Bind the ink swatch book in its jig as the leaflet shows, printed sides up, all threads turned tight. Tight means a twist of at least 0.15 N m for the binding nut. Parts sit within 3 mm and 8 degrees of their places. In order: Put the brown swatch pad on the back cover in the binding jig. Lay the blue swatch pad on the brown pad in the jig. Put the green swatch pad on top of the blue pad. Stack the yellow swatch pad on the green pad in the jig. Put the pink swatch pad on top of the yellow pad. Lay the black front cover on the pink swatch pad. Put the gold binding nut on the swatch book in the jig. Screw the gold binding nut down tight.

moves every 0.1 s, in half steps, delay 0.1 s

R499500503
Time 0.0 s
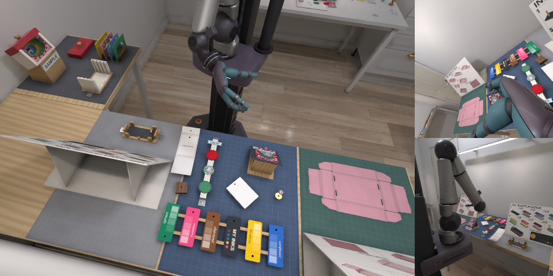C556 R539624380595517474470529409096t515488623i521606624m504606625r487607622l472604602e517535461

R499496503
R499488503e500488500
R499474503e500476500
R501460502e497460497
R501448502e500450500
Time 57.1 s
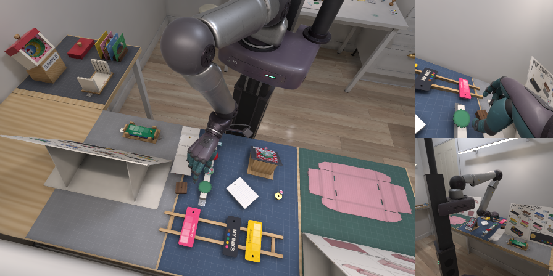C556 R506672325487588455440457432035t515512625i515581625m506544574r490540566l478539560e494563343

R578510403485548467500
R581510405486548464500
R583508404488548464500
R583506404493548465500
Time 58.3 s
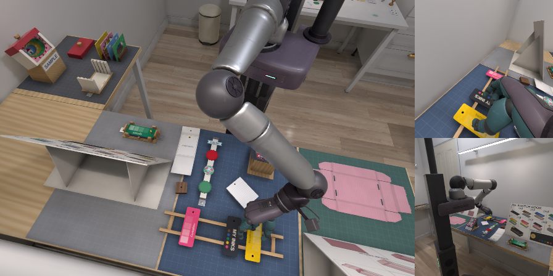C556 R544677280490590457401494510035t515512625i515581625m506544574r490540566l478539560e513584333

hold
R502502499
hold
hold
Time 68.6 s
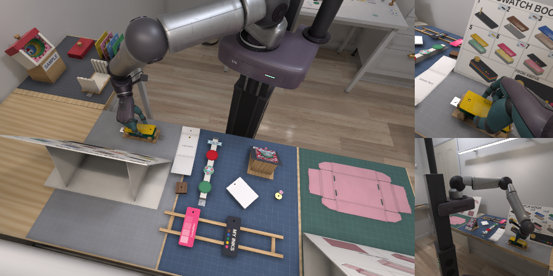C556 R443683383537592490483496401027t515518624i515574625m506545563r490543556l478542551e469577371

hold
R503500497
R504500501
R505500503
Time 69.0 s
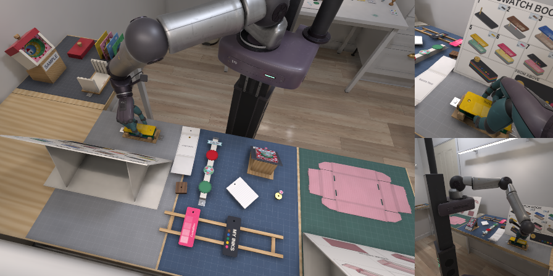C556 R443683383537592490483496401027t515518624i515574626m506545563r490543556l478542551e469577371

R504500505e501510497
R501500504e500508500
R499500503e500506500
R498498501
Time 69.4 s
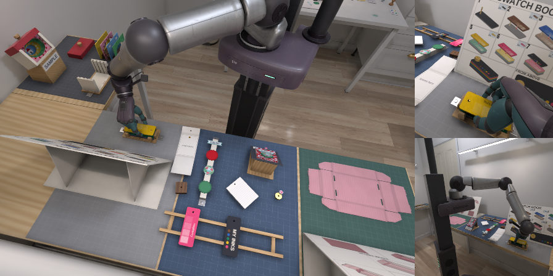C556 R443683383537592490483496401027t515518624i515574626m506545563r490543556l478542551e469578370

R498498501
R501498497
hold
R504498499
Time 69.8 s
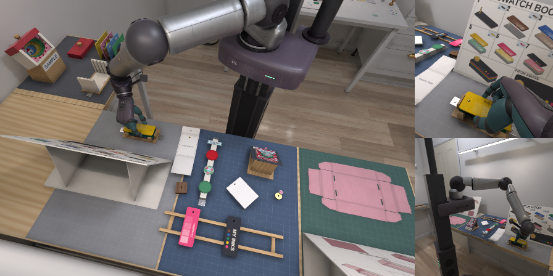C556 R442683383537592490483496401027t515518624i515574626m506545563r490543556l478542551e469578370

hold
R503498503
hold
hold
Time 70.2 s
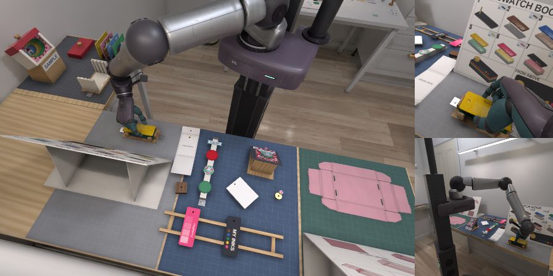C556 R442683383537592490483496401027t515518624i515574626m506545563r490543556l478542551e469578370

hold
R503502501
R502506499
R502512499
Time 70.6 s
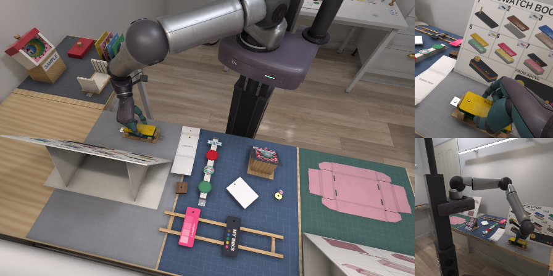C556 R442684383537592490483496401027t515518624i515574626m506545563r490543556l478542551e469578370

R502514499
R503514501
R503512501t502507499i501492499
Rt500502500i500497500
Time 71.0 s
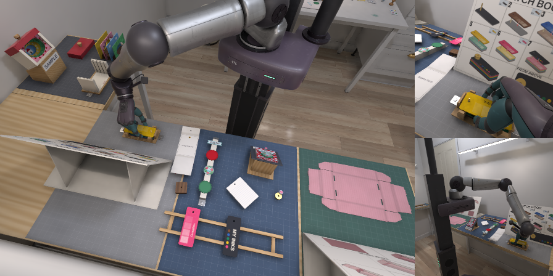C556 R443686383537592490483496401027t515518625i515574626m506545563r490543556l478542551e469580371

Rt500499500i500501500
Rt499497500i500503500
Rt499495500i500505500
Rt499495500i500506500m500499505r500498503l500499504
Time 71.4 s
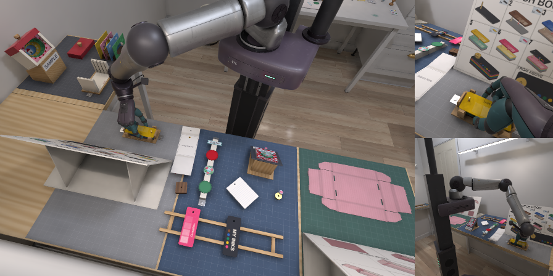C556 R443687383537592490483496401031t515515625i515577626m506545563r490543556l478542551e469581371

Rt500497500i500504500m500499506r500499503l500499503
Rm500500506r500498506l501498506
Rt500501500m500500506l501499503
Rm500500506
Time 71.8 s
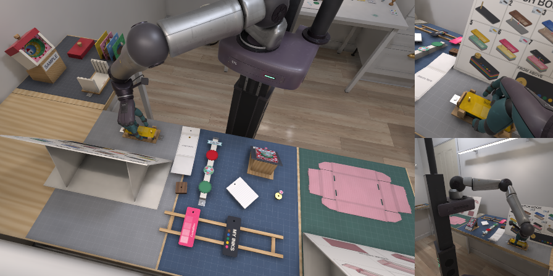C556 R443687383537592490483496401036t515512625i515581626m506544570r490541562l478540556e469581371

Rr500500502l500500502
Rr500500502
Rr500500502
Rr500500502l501500502
hold
R503492501
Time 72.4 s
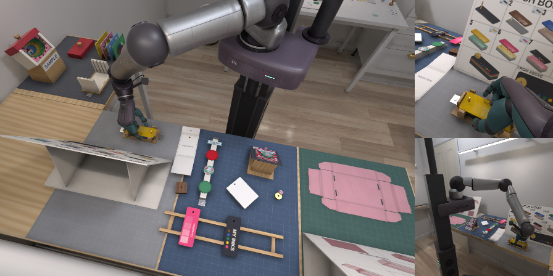C556 R443687383537592490483496401035t515513625i515581626m506544574r490541565l479539559e469581371

R503478501r500499501
R508462498500498500500
R517450493498494501500
R538444480497486503500
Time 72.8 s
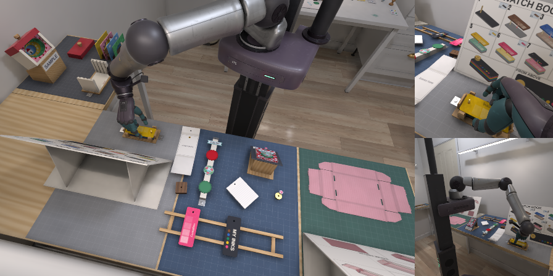C556 R443682383537592491484496401035t515513625i515581626m506544574r490540566l479539559e469577369

R564444463496478506500
R590446446496470506500
R608448432494466508500e569448415
R618452422494464508500
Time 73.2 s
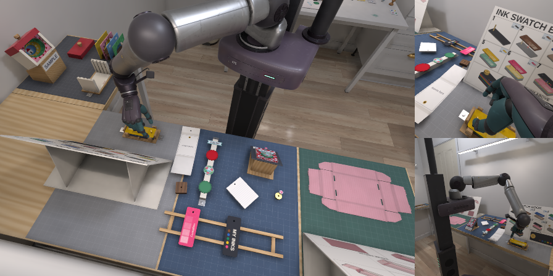C556 R455673375535593494499493400035t515513625i515581626m506544574r490540566l479539559e477568359

R620454417495464510500
R619460411496464508500
R617462408498464507500
R614466403498462507500e616446431
